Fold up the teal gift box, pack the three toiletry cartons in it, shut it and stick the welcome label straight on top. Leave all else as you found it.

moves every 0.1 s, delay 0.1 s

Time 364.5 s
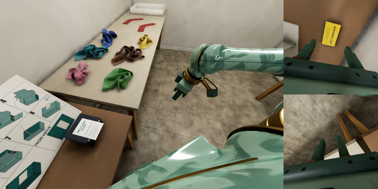C552 R543597326487598511435500424031e621541304 L317612236501600499401501513077e371543190 E475552

L500500499
L500499499
L500503499
L501518501500501500500
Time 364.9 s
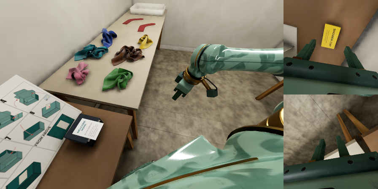C552 R543597326487598511435500424031e621541304 L317613235500600500401500513077e371543189 E475552

L502533503
L502538503
L501534501
L500525499
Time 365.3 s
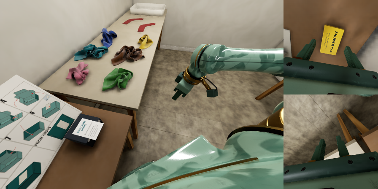C552 R543597326487598511435500424031e621541304 L318626236501600500401501514077e371547192 E475552

L500516499500500501469
L500507500
hold
hold
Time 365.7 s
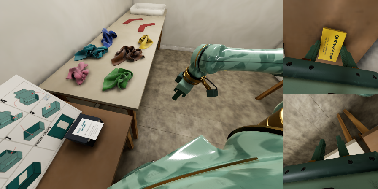C552 R543597326487598511435500424031e621541304 L318632236500600500401500514054e371549195 E475552

hold
hold
L500499499500500500504
hold
L501498499
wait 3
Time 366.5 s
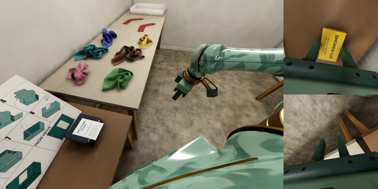C552 R543597326487598511435500424031e621541304 L318632236500600500401500514053e371549194 E475552

L500490500
L501478501
L505465509501499500500
L510456519501497499500
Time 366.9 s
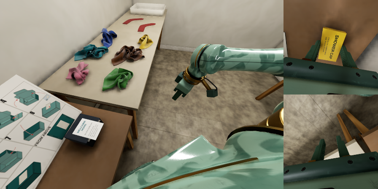C552 R543597326487598511435500424031e621541304 L318628236500600500401500514053e371547193 E475552

L512451525500496499500
L514451527500496499500
L516452526500496499500
L517452526500495499500
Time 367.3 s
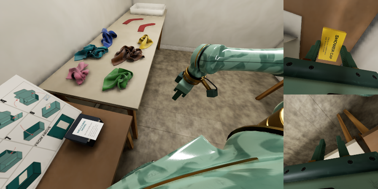C552 R543597326487598511435500424031e621541304 L322609245500600500400500509053e371543191 E475552

L518452526499495499500
L520452527499496499500e497491514
L523452528500496499500e497489516
L525453528500496499500e497490519
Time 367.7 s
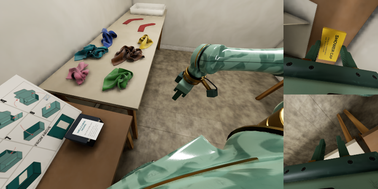C552 R543597326487598511435500424031e621541304 L330589256500600500400500502053e370540195 E475552

L528455528500496499500e497489521
L531458528500496499500e498485520
L535461528500496499500e499485521
L539465528499496499500e500485521
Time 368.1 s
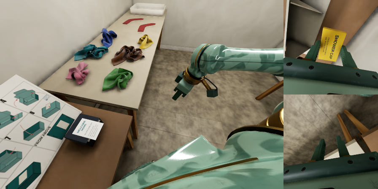C552 R543597326487598511435500424031e621541304 L341570267499600500400499496053e369535202 E475552

L543471528499496499500
L546478528500496499500
L549486526500496499500
L551493524500496499500
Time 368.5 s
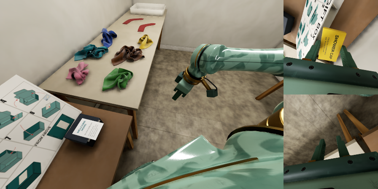C552 R543597326487598511435500424031e621541304 L358558278499600500401499490053e369529211 E475552

L552500523500496499500
L553505522500496499500
L553511520500495499500
L552515519500495499500
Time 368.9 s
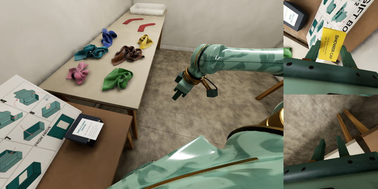C552 R543597326487598511435500424031e621541304 L379557288499600500401499484053e371525219 E475552

L552520519500496499500
L551523518500496499500
L550525518500496499500
L549526518500496499500
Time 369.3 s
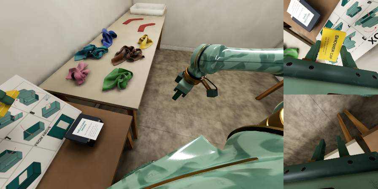C552 R543597326487598511435500424031e621541304 L400565295499600500403499477053e373525230 E475552

L549527518500496499500
L549528518501496499500e514512536
L548529519501496499500e517515538
L547529520500495499500
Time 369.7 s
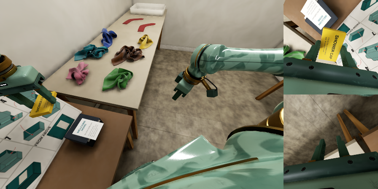C552 R543597326487598511435500424031e621541304 L420576302499600499404499471053e378527244 E475552

L547528521500495499500
L547527521501496499500
L547527522501496499500
L546526523501496499500
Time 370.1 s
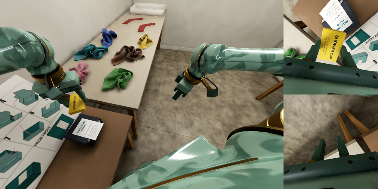C552 R543597326487598511435500424031e621541304 L439587311499600499406499465053e388532260 E475552

L545525525501496499500e536519533
L543523524501496499500
L528515515
L511506506501499500500
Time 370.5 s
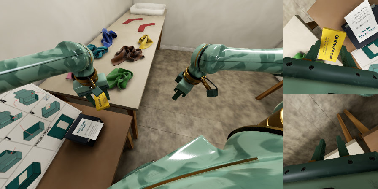C552 R543597326487598511435500424031e621541304 L458598320500600499409499460053e402539273 E475552

hold
hold
hold
hold
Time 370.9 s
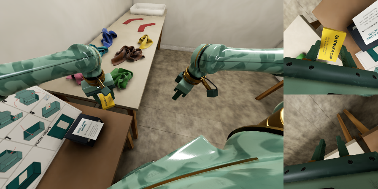C552 R543597326487598511435500424031e621541304 L460599322500600500409500459053e405540275 E475552

hold
L501501500
hold
L500500500
hold
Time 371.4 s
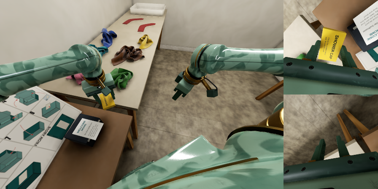C552 R543597326487598511435500424031e621541304 L461600322500600500409500459053e405540275 E475552

hold
B498502503
B492507512
B484513525
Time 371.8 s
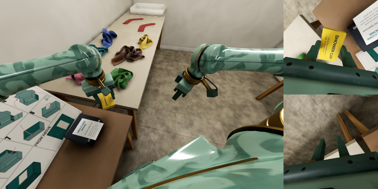C553 R543597326487598511435500424031e621541304 L460600322500600500409500459053e405540275 E475552

B475520538
B467526549
B460531558
B456534565
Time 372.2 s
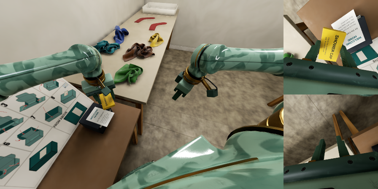C553 R543597326487598511435500424031e621541304 L460600322500600500409500459053e405540275 E475552

B454535568
B454535568
B456534565
B460531559
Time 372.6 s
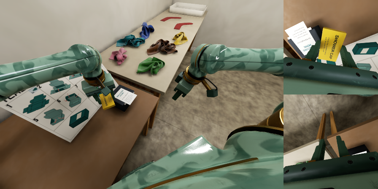C552 R543597326487598511435500424031e621541304 L460600322500600500409500459053e405540275 E475552

B465528551
B473522540
B482515527
B492507513
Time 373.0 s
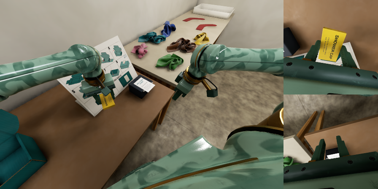C552 R543597326487598512435500424031e622541305 L461600322500600500409500459053e405540276 E475552

B498507509
B500515517
B500528532
L496499497 B500539545
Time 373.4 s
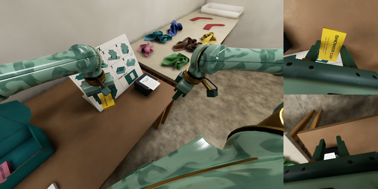C553 R542598326486598511435499424031e620541303 L460600322499600500409499459053e404540274 E475552

L497499498500500499500 B499549557
B498556565
B497561570
B497562571
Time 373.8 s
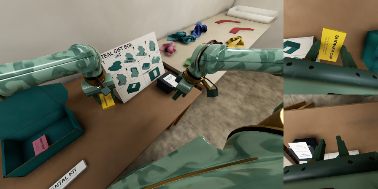C553 R543597326486598511435500424031e621541303 L460600322500600499409500459053e405540275 E475552

B497560570
B498556565
B498547555
B499538544
